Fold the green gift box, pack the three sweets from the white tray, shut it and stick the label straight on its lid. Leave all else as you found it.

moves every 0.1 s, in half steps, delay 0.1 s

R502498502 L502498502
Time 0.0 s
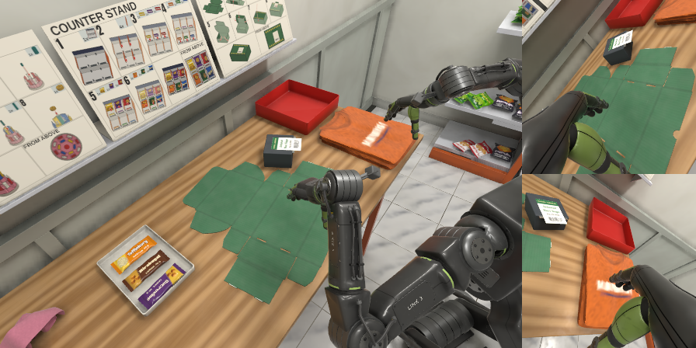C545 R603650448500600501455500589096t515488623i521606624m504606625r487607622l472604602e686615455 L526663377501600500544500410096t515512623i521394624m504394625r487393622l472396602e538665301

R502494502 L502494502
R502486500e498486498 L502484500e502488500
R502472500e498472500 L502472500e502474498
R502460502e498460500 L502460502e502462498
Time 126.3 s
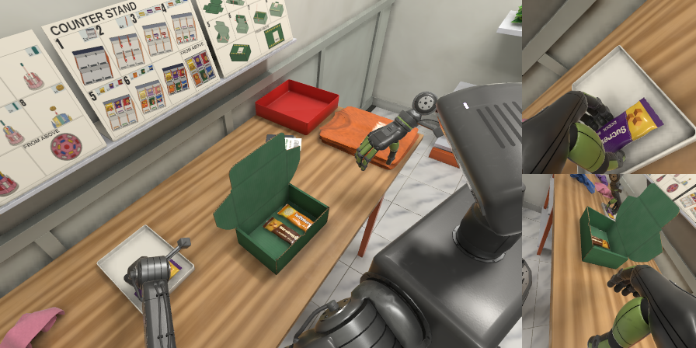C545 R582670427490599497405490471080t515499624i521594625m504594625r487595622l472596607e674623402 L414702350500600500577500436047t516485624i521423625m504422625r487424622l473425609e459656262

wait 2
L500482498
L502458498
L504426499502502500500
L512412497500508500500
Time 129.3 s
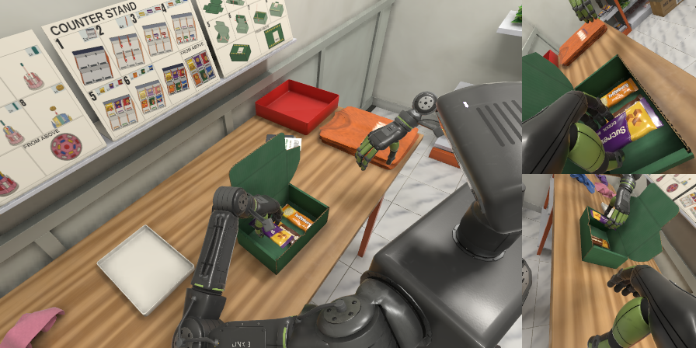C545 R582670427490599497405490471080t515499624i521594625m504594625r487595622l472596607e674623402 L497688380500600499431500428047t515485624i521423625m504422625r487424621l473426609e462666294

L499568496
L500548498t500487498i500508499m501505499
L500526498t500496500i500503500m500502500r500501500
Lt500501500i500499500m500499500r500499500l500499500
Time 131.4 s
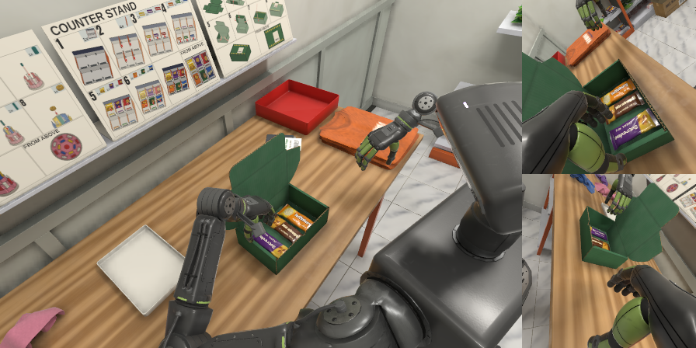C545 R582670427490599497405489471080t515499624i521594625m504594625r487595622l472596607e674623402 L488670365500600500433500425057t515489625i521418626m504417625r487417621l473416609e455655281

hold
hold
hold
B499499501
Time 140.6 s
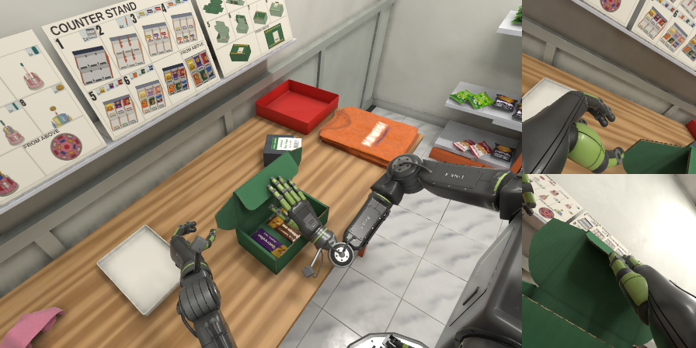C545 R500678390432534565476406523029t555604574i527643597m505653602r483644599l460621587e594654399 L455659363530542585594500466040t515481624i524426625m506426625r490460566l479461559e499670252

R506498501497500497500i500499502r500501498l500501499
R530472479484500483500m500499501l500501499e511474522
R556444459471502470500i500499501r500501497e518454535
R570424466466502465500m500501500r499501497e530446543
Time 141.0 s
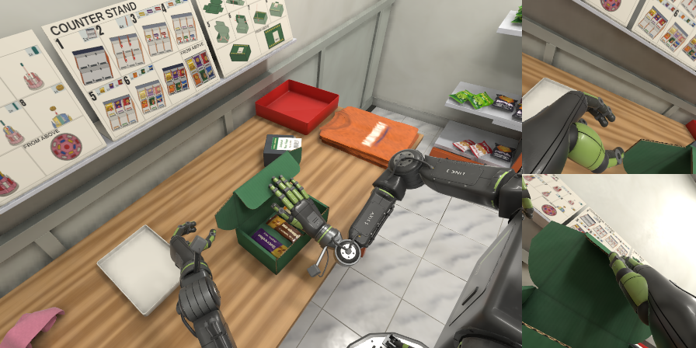C545 R506673386436548560465412534028t555604574i527642599m505652603r483644599l460622586e596649403 L455659363530542585594500466040t515481624i524426625m506426625r490460566l479461559e499670252

R573418486463500463500i500501499r499502496e541444544
R568428512459492472500i500501498r499499499e566450549
R560444532456486485500i500501499r500503496e593458551
R552460550450482497500r500503496e626468550
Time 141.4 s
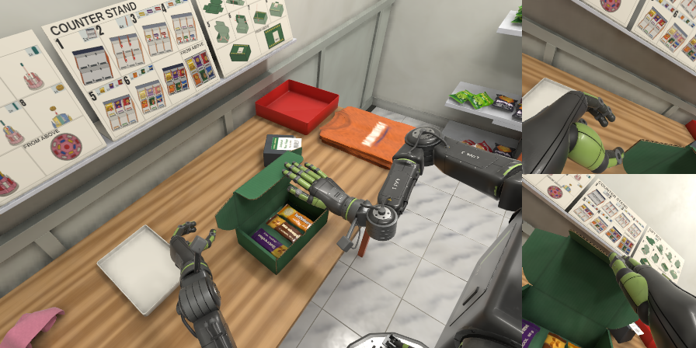C545 R521659386446575538446435554030t555604574i527643597m505653602r483642601l460622585e611638414 L455659363530542585594500466040t515481624i524426625m506426625r490460566l479461559e499670252

R547470563448480505500e650476541
R544476570447478510500m500500499e659474524
R545476572445478512500
R544474576445480512500m500500499
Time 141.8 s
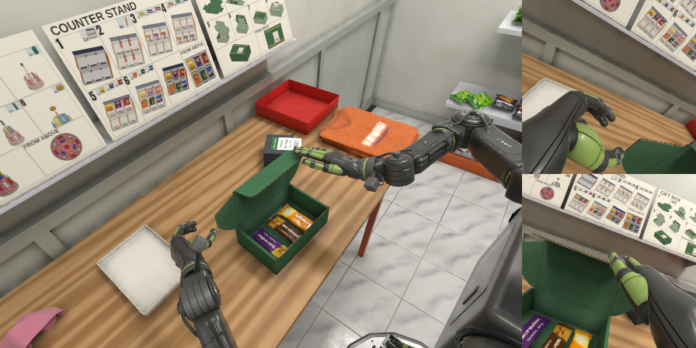C545 R530654399439580496439457566029t555604574i527644597m505652605r483643600l460622585e644632420 L455659363530542585594500466040t515481624i524426625m506426625r490460566l479461559e499670252

R539478582447484512500m500499500
R526486590450494515500m500499500
R515500595452504517500m500504495
R499516598457516518500
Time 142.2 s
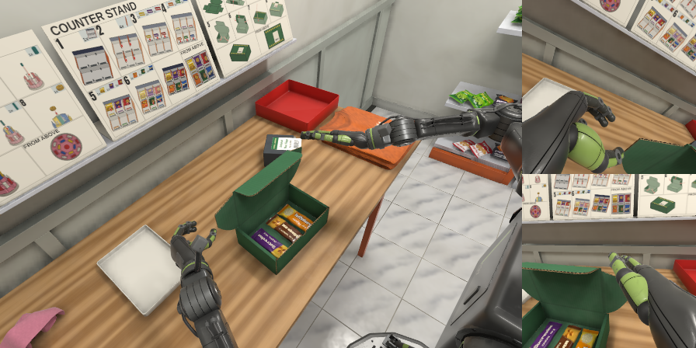C545 R536651417433565464438478575027t555604574i527644597m505648608r483643600l460622585e660628417 L455659363530542585594500466040t515481624i524426625m506426625r490460566l479461559e499670252

R488528601459526517500
R479536601460532515500e470528505
R476536597462534513500m500499500e462528506
R483524561475524510500
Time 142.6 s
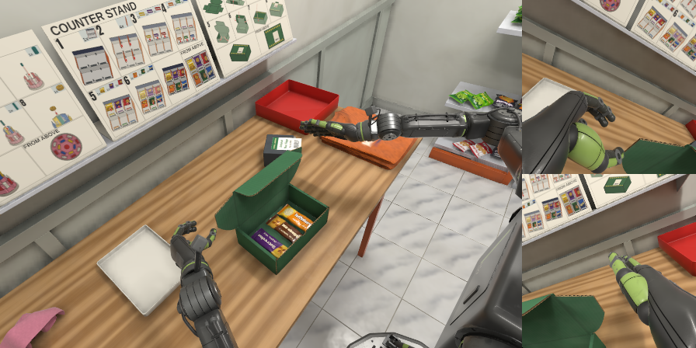C545 R532656437420547463455494589028t555604574i527644597m505651606r483643600l460622585e658632417 L455659363530542585594500466040t515481624i524426625m506426625r490460566l479461559e499670252

R495510522m500504495
hold
hold
Rr500501498
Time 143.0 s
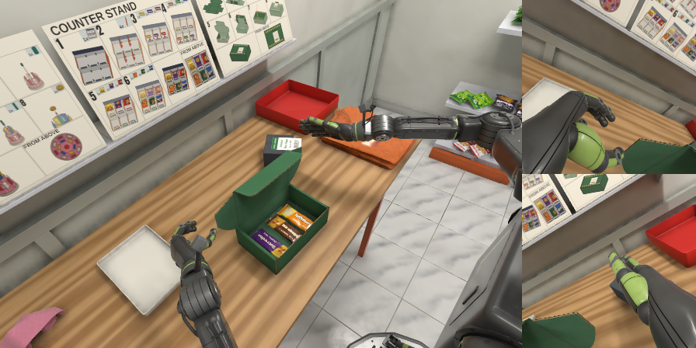C545 R530659442416542465462500592028t555604574i527644597m505651606r483643600l460622585e655635418 L455659363530542585594500466040t515481624i524426625m506426625r490460566l479461559e499670252

Rt509494504i500496505m500501498
Rt523470518i499486514m500495504r500483513l500494506
Rt516441537i498477520m501479514r503434517l505464519
Rt484417544i497469521m502464516r506404487l514427504
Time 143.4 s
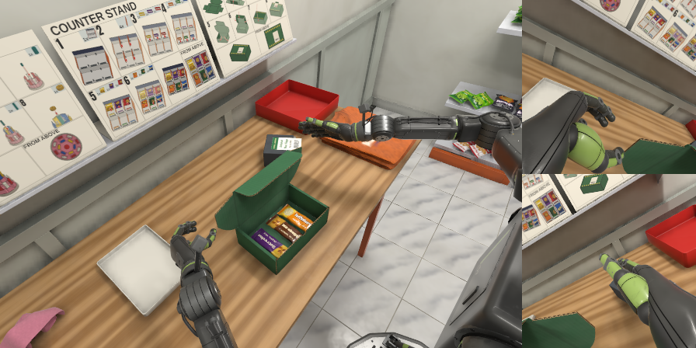C545 R530659442416542465462500592045t576576593i526630610m505642614r484616618l462611595e654635418 L455659363530542585594500466040t515481624i524426625m506426625r490460566l479461559e499670252

Rt446415532i498478513m501465511r506424451l517428471
Rt449442514i499486507r503467453l508457457
Rt466470499m500492501
Rt486488497r501499493
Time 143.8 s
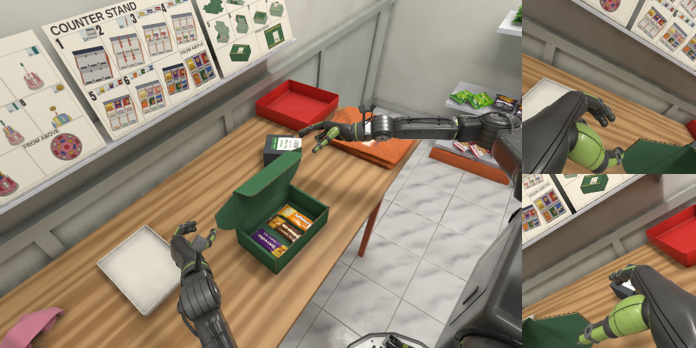C545 R530659442416542465462500592096t526496625i524607624m506608625r490540572l477538565e654635418 L455659363530542585594500466040t515481624i524426625m506426625r490460566l479461559e499670252

Rt492495498r500500495l501501497
hold
hold
hold
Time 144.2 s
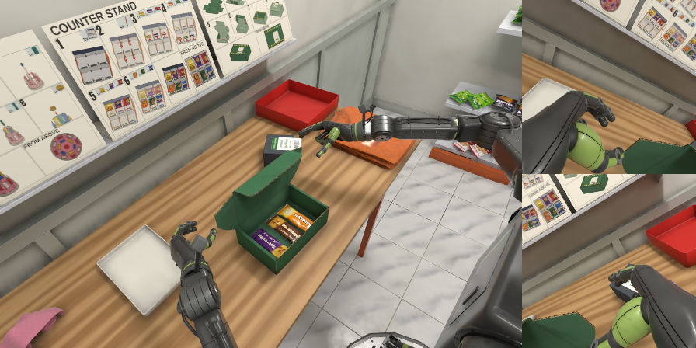C545 R530659442416542465462500592096t515488623i524606624m506606625r490540566l479539560e654635418 L455659363530542585594500466040t515481624i524426625m506426625r490460566l479461559e499670252

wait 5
R494498489498500502500t500514502i500489501m500492500 L509498504502500500500t500502500i500498500m500497500
R487498480498498502500t500518502i500485501m500488500 L517498513504500499500
R485500477498498502500t500516501i500487500m500488500 L520498516504502499500t500502500i500498500
R485498479499498504500t500512500i500488500m500488500 L520498516503502497500
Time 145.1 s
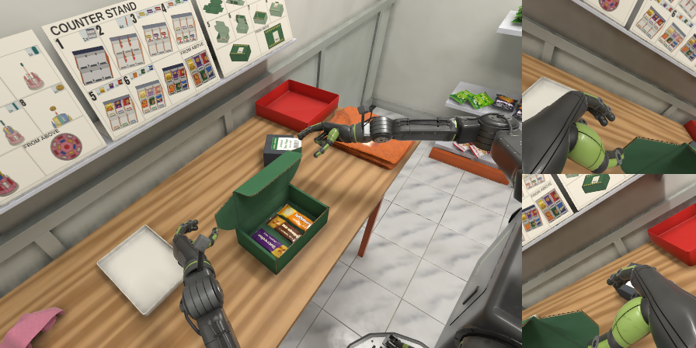C545 R528659440416541464461500592078t515502625i524593625m506597625r490540566l479539560e653637418 L457659365531541586594500466044t515482624i524424625m506423625r490460566l479461559e500671253

R485500477497498505500t500513500i500487500m500488500 L520498516505502497500
R485498477497498505500t500508500i500488500m500488500 L520500516506502499500
R485498479499498504500t500505500i500495500m500489500 L520500514504502499500
R483498479499498504500t500502500i500497500m500495500 L518498515504502499500
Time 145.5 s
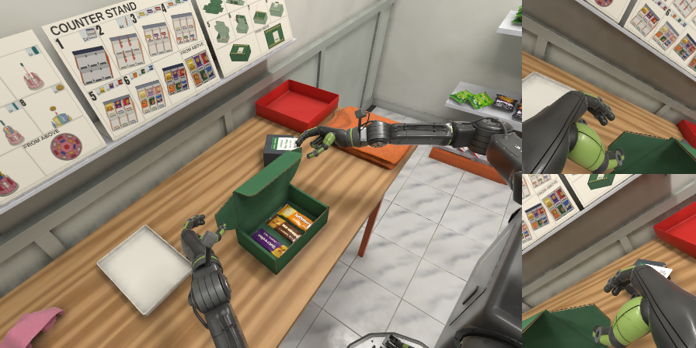C545 R525659435415537462460500591050t515515625i524578625m506582626r490540566l479539560e651641417 L461659369533537587594500465045t515483624i524423625m506423625r490460566l479461559e501674256

R483500477499498504500t500501500m500499500 L518498515504502499500
R485498481499498504500t501509499i500494500m500497499r500501498l500500498 L518500515503502497500
R493498487t500503499i500498500r500500499l500499500 L512500508504500499500
Rt500499500i500501500m500499500r500500501
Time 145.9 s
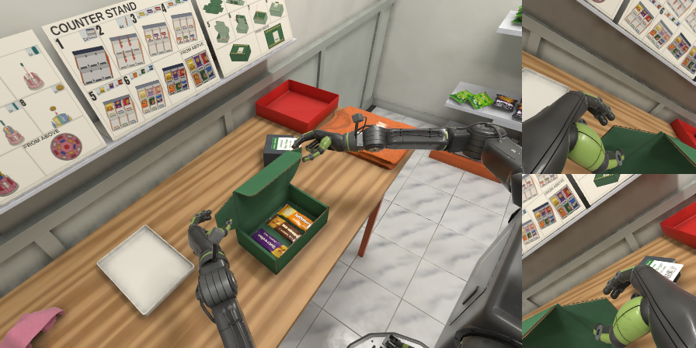C545 R521659431415534461458500591041t516520624i524574625m506577625r490540565l478539559e648644417 L465659372534534587593500463045t515483624i524423625m506423625r490460566l479461559e503675258

R502498498r500500501 L503498497500500500500
Rt500503500i500495500m500496500 L502496500t500495500i500505500m500505500
Ri500495500m500495500
Rt500505500i500495500m500495500 Lt500495500m500505500
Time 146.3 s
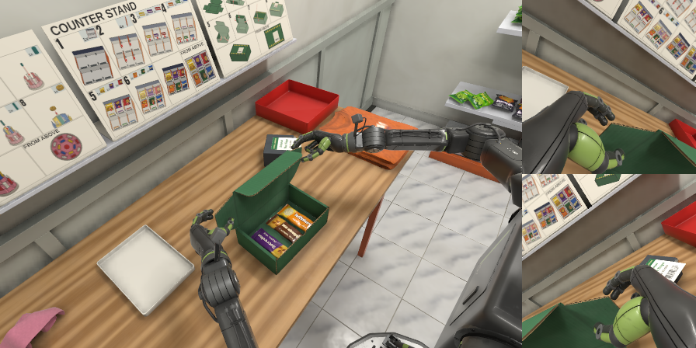C545 R521659431415534461458500591039t515520624i524573625m506574625r490540566l478538560e648644417 L465659372534534588593500464040t515481624i524426625m506426625r490460566l479461559e503675258

R502498498t499500500i500499500m501500500 L502498498t500499500i500500501m500501500
Rt500506499i500496499m500497499r500500499l501501499 Lt500493499i500503500m500503499r500500499
Rt500502500i500499500m500498500r501500500l501501500 Lt500498500m500502500
Rt501508499i500496499m500496499r500500499l500500499 Lt501492499i500505499m500505499r500500499
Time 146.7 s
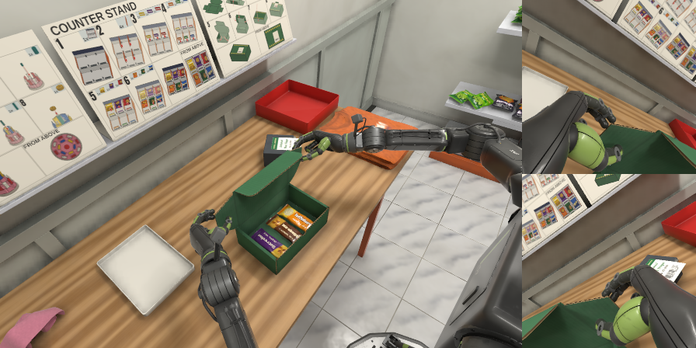C545 R521659431415534461458500591029t515525624i524569625m506570625r490540565l479539559e648644417 L465659372534534588593500464029t515474624i524430625m506430625r490460566l479461559e503675258

Rt500498501i500501501m500501501r500500501l500500501 Lt500502500i500501500m500499500r500500501
Rt500505499i500497500m500498500r500500499l500500499 Lt500495499i500503499m500502499r500500499l500499499
Rt499501501m500497501r500500501l500500501 Lt499498501i500504501m500503501r500500501l500499500
Rt500503500i500495500m500495500 Lt500498501l500500501
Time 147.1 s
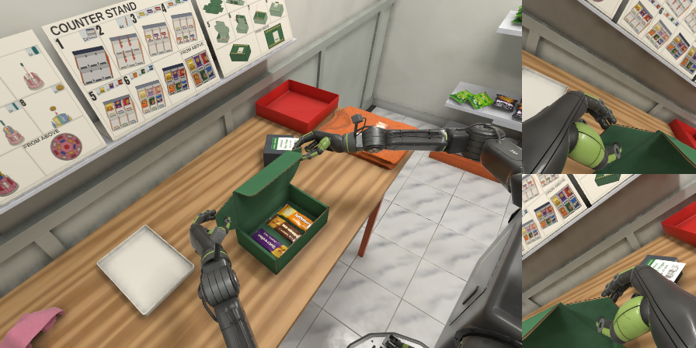C545 R521659431415534461458500591023t515529624i524566625m506568625r490540565l479539559e648644417 L465659372534534588593500464023t515471624i524434625m506432625r490460566l478461559e503675258

Rt500502500i500496500m500495500 Lt500498501i500504501m500504501r500500501
Rt500504500i500496500m500495500 Lt500496500i500507499m500505500
Ri500495500m500495500 Lt500495500i500507499m500505500
Ri500496500m500495500 Lt500495500i500506500m500506500
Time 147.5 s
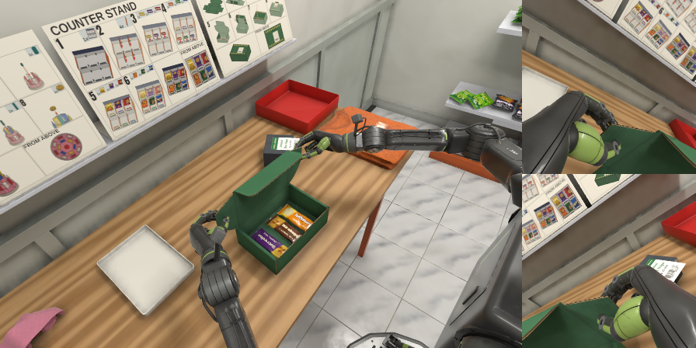C545 R521659431415534461458500591014t515532624i524561625m506561625r490540566l478539560e648644417 L465659372534534588593500464013t515467624i524441625m506438625r490460567l478461560e503675258

Rt500503500i500495500m500495500 Lt500495500i500505500m500505500
Rt500504500i500495500m500495500 Lt500495500i500505500m500506500
Ri500495500m500495500 Lt500495500i500506500m500506500
Rt500504500i500495500m500495500 Lt500495500m500506500
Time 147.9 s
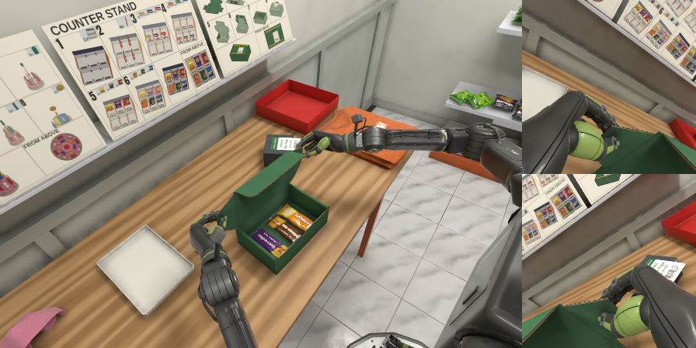C545 R521659431415534461458500591005t515536624i524555625m506556626r490540566l478539560e648644417 L465659372534534588593500464002t515462625i524447626m506444626r490460567l478461560e503675258

Rt500504500i500495500m500495500 Lt500494498i499503498m500504498r500500499l501500499
Rt500501500i500498500m500498499 Lt502484493i498507496m499507495r500500497l501500498
Rt501510496i499496497m499494496r500500498l501500498 Lt503475488i497510494m499511493l501500497
Rt502520492i497492496m499490494r500500497 Lt503475488i497511495m499512493r500500497
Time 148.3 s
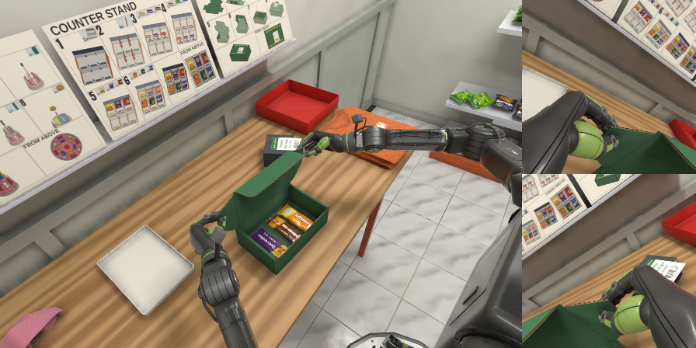C545 R521659431415534461458500591001t515537625i524552626m507554626r490540566l478539560e648644417 L465659372534534587593500464000t515460624i524448625m506445626r490460565l479461558e503675258

Rt503524489i497490495m499488493r500500497l501500497 Lt504476489r500500497l501500497
Rr500500497l501500497 Li497512495r500500497
Ri498489495m498487493r500500497 Lt503477490r500500497l500500498
Rm498487493r500500497l500500498 Lr500500497l500500498
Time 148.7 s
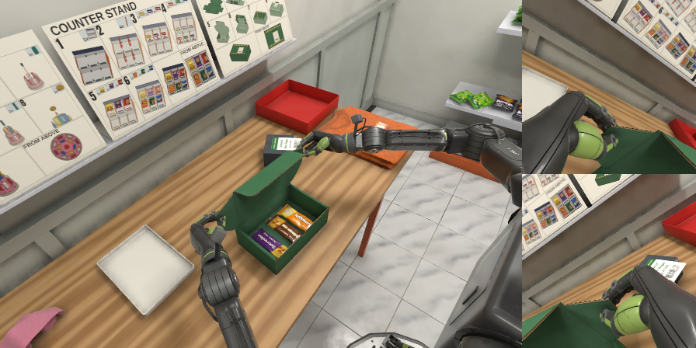C545 R521659431415534461458500591000t515539623i524551625m506553625r490540562l479539556e648644417 L465659372534534587593500464000t515459624i524448625m507445625r490460561l479461555e503675258

Rt503522491r500500497l500500498
Lt504477490r500499497l500499498
R503498497500504500500i496491496r500501497l500501498 L502498498500496500500
R504500489500518498500 L507500494500480500500
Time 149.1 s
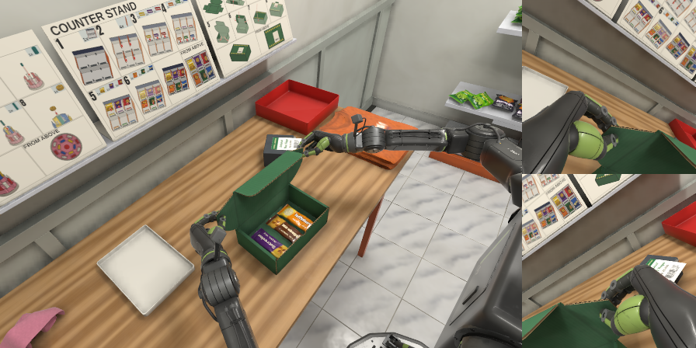C545 R521659431414534462459500591000t515539624i524551625m506553625r490540559l479539553e648645416 L465659372533534588594500465000t515460624i524448625m507445625r490459558l479460552e503676258

R507502484500536498500 L514500491500464500500m498512493r499499499l500499499
R508502480500546500500i498489495r499501499l500501499 L518502490500454502500
R507504478500552500500e465566471 L521504491500450502500
R508504474500552500500e451558472 L525504490500448500500i496511495m498513493r500499499l500499499
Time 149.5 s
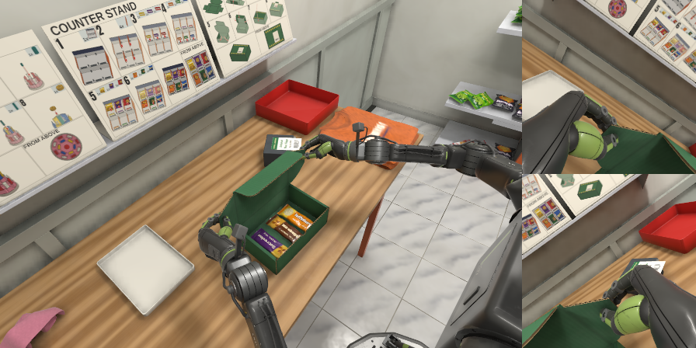C545 R523659429407535490490500599000t515540623i522551625m506554626r490541557l478541552e645659411 L468659371504534594600501495000t515460624i524448625m507445626r490459557l478459552e516687265

R507504468500550500500m499486492r500501499l500501499e440554470 L529506492500448498500
R504504464500546500500e432548470 L532506495498452498500e562526558
R499502459500542500500e427540467 L535506500498458500500e533508540
R494502456500536500500e427532467 L538506504500464500500e515500530
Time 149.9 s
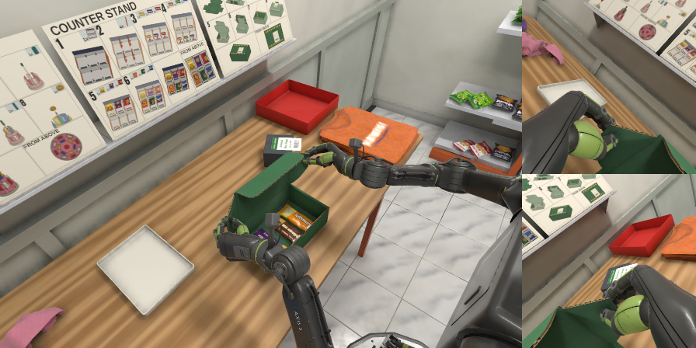C545 R525659424409534523525500597000t515540623i523552625m506554626r490542556l478542551e631669405 L473659369471534590595500531000t515459624i523447625m507444626r490458556l478458551e528692277

R488502454500526500500 L539506512500472498500e505496530
R482502455500518500500 L539506518500482498500e498492529
R476502458500512500500 L537504527498490500500e491490525
R475504462500506498500 L533506528498494500500e488488521
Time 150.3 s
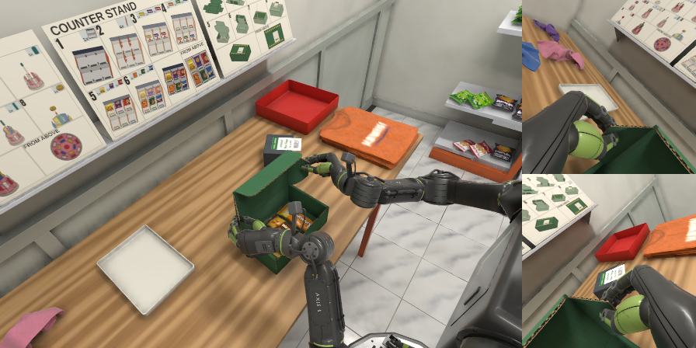C545 R523659416414534538540500592000t516539624i523552625m506552624r490542556l478542551e619673399 L480659371457533584589500546000t516459624i523447625m507446625r490458556l478458551e528691282

R482506467500502498500 L529510520e492492512
R495512468t501523490m499490495r500501499 L528516508e493498497
R507520468 L530522495498502498500e488500482
R513528464 L528530488e488502472
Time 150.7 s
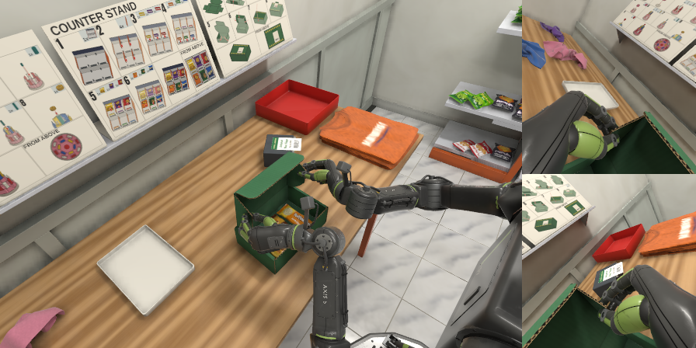C545 R522660411415534540543500590000t516539624i523553625m504551624r490543556l478542551e616674397 L485660372455532583588500548000t517460624i523447625m507447624r490458556l478458551e527690283

R517534466e521532475 L527536484t502476489i498513495m498510495r500499500e501508467
R520538469e528538469 L525540482e511512467
R519538475t499523490 L520540481
R518538482 L515540482t501476489m500508496
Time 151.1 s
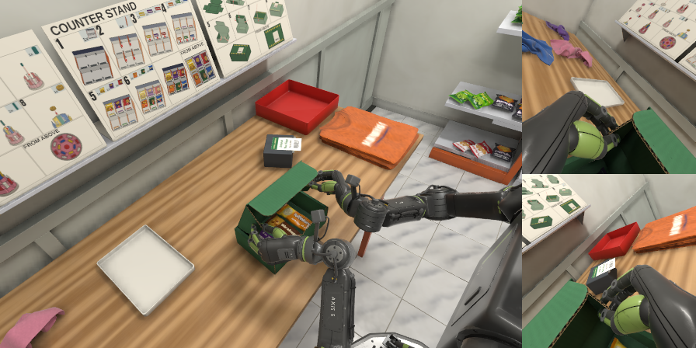C545 R528667406415533540543500590000t516539624i523554625m503551625r490543556l478542551e622681391 L491668367455532583588500548000t517460624i523447626m505448624r490457556l478458551e528693274

R518538490 L506538482
R518530496 L502532483
R510518498 L500518490
Lt499475488i498511495
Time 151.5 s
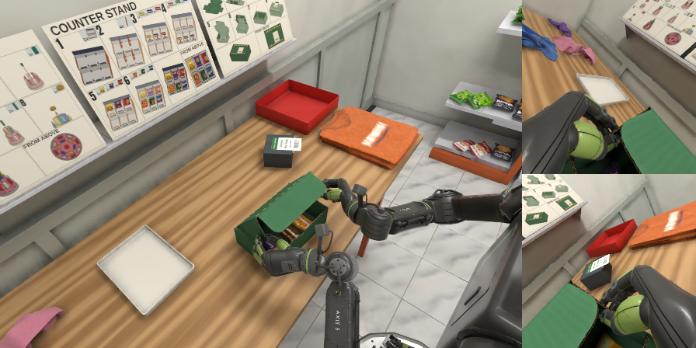C545 R531672405414533539541500591000t516538624i523552625m504550624r490543556l478542551e627683390 L492673364456532584588500547000t517462624i523448625m506449624r490457556l478458551e530694269

Rt498524489i498490496m502492496 L497506495
hold
R500498500500500500500 Li497509496m500505497
hold
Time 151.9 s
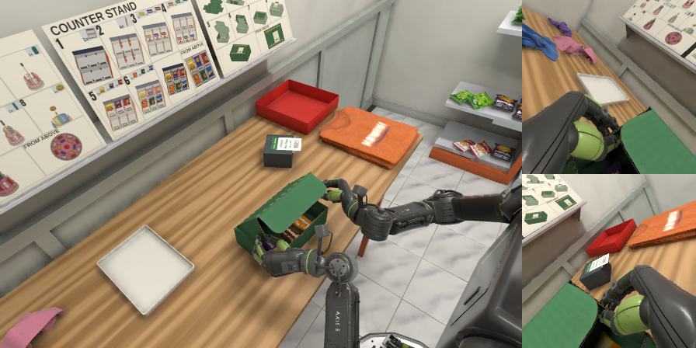C545 R531673405414533540542500591000t516537624i523551625m507550625r490543556l478542551e626683390 L492673364456533584588500547000t517462624i525449625m506449624r490457556l478458551e530694269

Rt497525489m499493496
hold
R500498498500500500500 L497506495
hold
Lt498474489m499505498
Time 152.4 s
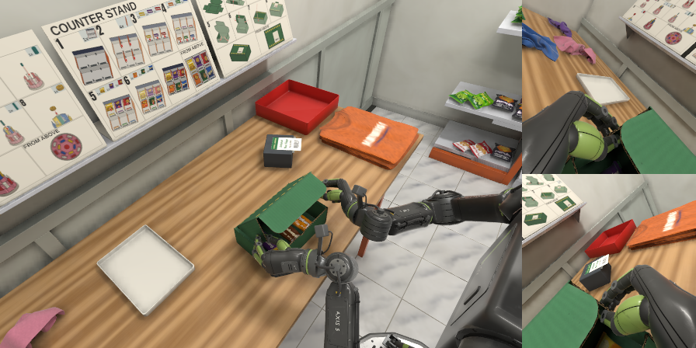C545 R531672405415533540543500590000t516537624i523551625m507551624r490543556l478542551e626683390 L492673364456533584588500547000t517462624i525449625m506449624r490457556l478458551e530694269

hold
Rt498520492i499493497m499495497
Rt499508498i500497499m499498499
Rt500499500i500501500m500501500
Rt500497500i500503500m501503500 Lt497474488m500504498
Rt500496499i500505500m501505500
Rt499496499i500508500m500509500r500499502l500500502
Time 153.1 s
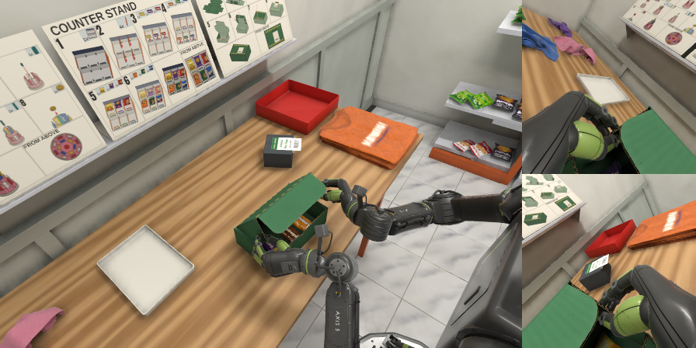C545 R531673405415533540542500591004t516534625i523553625m507552624r490543556l478542551e626683390 L492673364456533583588500547000t517461624i525448625m505449624r490457556l478458551e530694268

Rt499497500m499507501r500498506l501498505
Rr500499504l500499503
R503498497t500495501i501507501m500507501r500499507l501498505
R524500487500498498500t500484500i501518501m500518500e521514485
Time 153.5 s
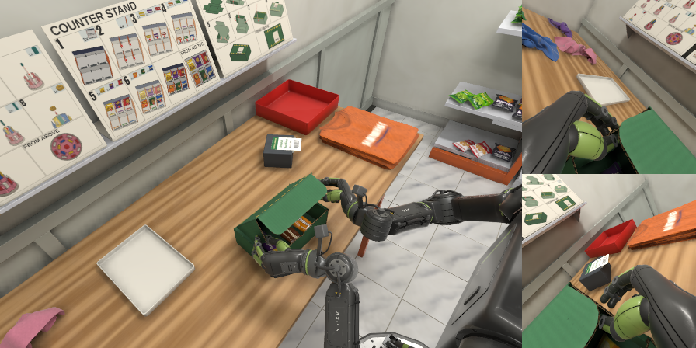C545 R531673405414533540542500591018t515529625i523562625m506561625r490541561l478540555e627683390 L492673363456533583588500547000t517461624i525448625m505448624r490457556l478458551e529694268

R545500474t500473500i500523501m500526500r500499504l501499504e540524477 Lt496474488
R560498474500498498500t500476500i500526500m500523501r500500502e549520481
R564492486m500516500e559518481
R570486509500496500500e575500498
